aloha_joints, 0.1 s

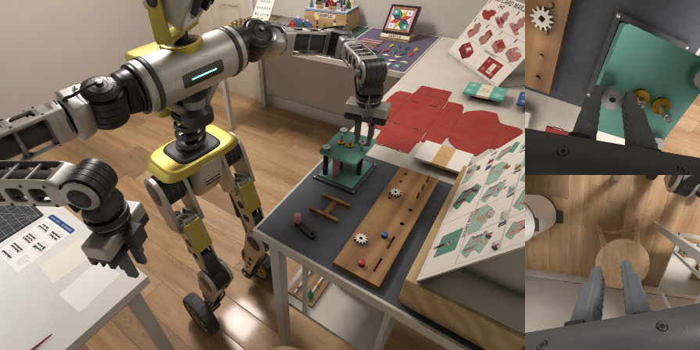R joints 70 92 -69 130 -89 90 8, 301 -358 194, 0 0 -100, -50 87 0, 20. L joints 47 70 -49 117 -103 95 147, 373 322 142, 0 0 -100, -96 -27 0, 23. Torso joints 444. Base. Camera 763 -420 715, -57 50 -65, 71 70 -8
[0.817, 1.222, -0.863, 2.041, -1.789, 1.661, 2.566, 0.21, 1.224, 1.600, -1.208, 2.263, -1.552, 1.575, 0.144, 0.18, 0.444, 0.000, 0.000, 0.000]

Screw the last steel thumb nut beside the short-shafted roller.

[0.814, 1.220, -0.865, 2.039, -1.793, 1.657, 2.563, 0.01, 1.224, 1.600, -1.208, 2.263, -1.552, 1.575, 0.144, 0.18, 0.444, 0.000, 0.000, 0.000]
